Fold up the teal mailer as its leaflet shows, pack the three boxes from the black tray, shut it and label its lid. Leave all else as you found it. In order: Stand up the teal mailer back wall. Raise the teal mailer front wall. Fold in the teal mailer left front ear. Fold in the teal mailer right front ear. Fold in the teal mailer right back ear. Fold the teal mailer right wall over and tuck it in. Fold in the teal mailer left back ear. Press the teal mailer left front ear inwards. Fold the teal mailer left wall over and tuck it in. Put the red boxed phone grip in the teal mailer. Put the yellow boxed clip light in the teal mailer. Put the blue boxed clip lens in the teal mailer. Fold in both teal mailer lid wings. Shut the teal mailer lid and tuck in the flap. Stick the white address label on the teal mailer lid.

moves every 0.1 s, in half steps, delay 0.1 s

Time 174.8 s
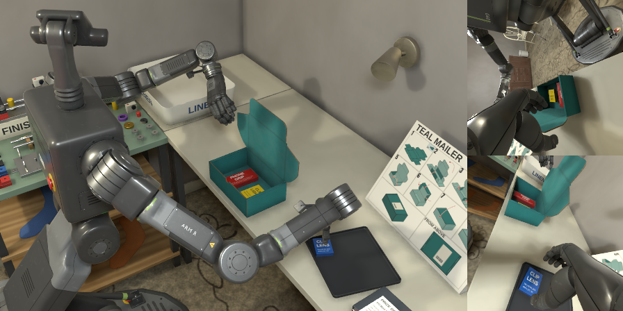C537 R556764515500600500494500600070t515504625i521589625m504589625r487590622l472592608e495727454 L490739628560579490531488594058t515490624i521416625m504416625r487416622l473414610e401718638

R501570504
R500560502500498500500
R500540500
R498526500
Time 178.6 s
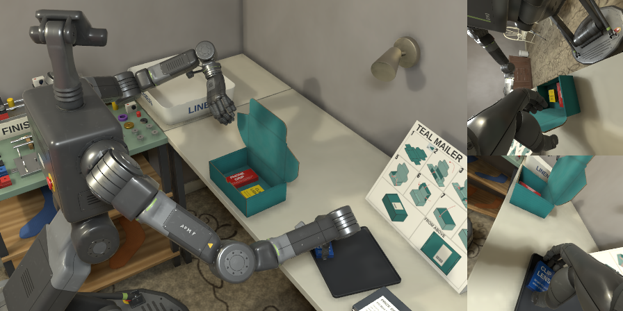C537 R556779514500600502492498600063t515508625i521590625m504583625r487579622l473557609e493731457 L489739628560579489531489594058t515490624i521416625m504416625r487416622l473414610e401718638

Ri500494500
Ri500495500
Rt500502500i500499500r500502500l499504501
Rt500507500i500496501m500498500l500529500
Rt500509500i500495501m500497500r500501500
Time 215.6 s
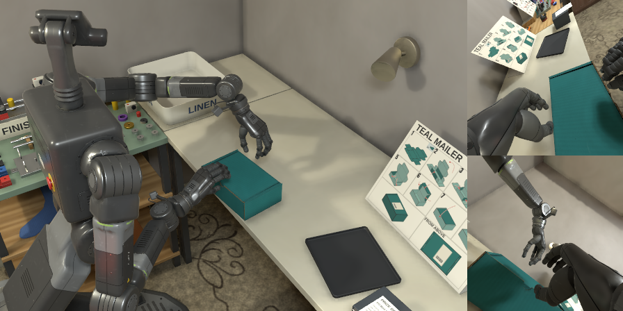C537 R482757562569544558529410533045t515520624i521579625m504580625r488574621l473576609e421760450 L505754597491599505415489552035t516466624i521418628m504414625r488407622l472405607e417713631

Rt500502500i500495500m500495500 Li500507499m500511500r500511500l500511502
R502500500i500496500m500497500 L502500500500500500500i500511500m500505500r500512500l500511501
Rt500502500i500499500m500499500 Li500511500m500503500r500505500l500505500
Rt501517497i500492499m500495499 Lt500499500i500501500r500506500l500506500
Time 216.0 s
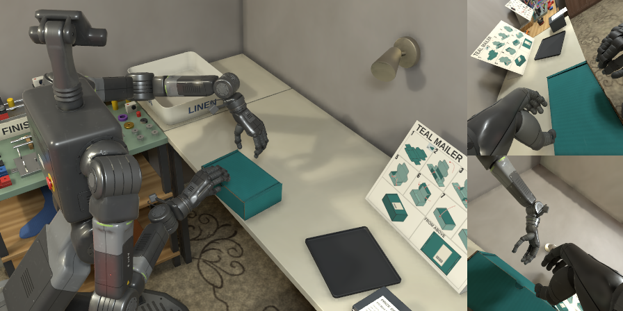C537 R482756560570542557528410532035t515522624i521572625m504572625r488571621l473573609e422759448 L504754598491599505417490554046t515480624i521415625m504424625r488419622l472417609e416713632

Rt500501500i500498500m500499500 Lt501483497i500506500m500506499
Rt500497501 Lt500500501i500504500m500501500l500502500
R501494480502504498500 L490498503498506498500t500504501l500502500
R505488451505508493500 L475496510497514496500i500503499l500501500
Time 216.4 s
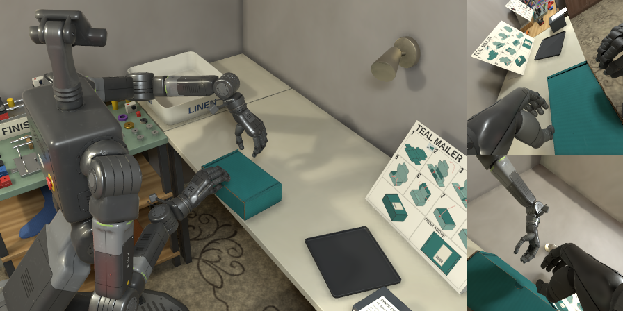C537 R482756560570542557528410532027t515527624i521569625m504569625r488571621l473573609e422759448 L504754598491600505417490554031t515472623i521423626m504428625r488425622l472422609e416713632

R507482426508512489500 L462494514495522495500t500504500i500502500
R508482418510512486500 L460492514495524493500i500501500
R509480408512514486500 L454492517493528493500
R509478398512516486500 L448492520493530491500
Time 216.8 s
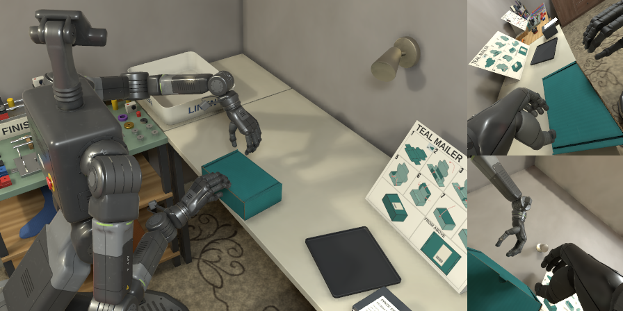C537 R484753548576535554525407526031t515523625i521570625m504570625r488571621l473573609e423755439 L498753600495600503423494564040t515481624i521426625m504426625r488425622l472423609e410714636

R517478392510518486500e516454427 L456492519495524493500
R526480389508516487500 L475496510
R543488393507512491500
R560496398503508495500
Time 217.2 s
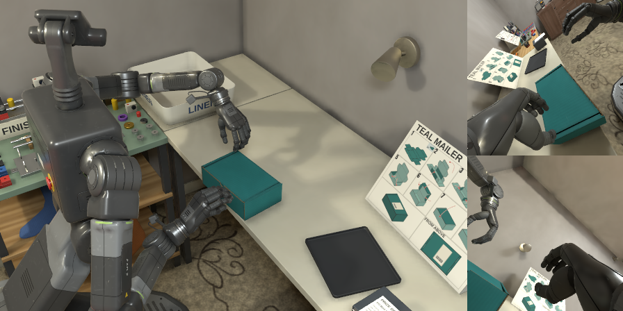C537 R487749528584525548518403517031t515523625i521570625m504570625r488571621l473573609e427746424 L490751603501600500434500575040t515481624i521426625m504426625r488425622l472423609e402715639

R573500404500506500500
R577504408498504502500
R579504407e553430448
R578504410498502502500
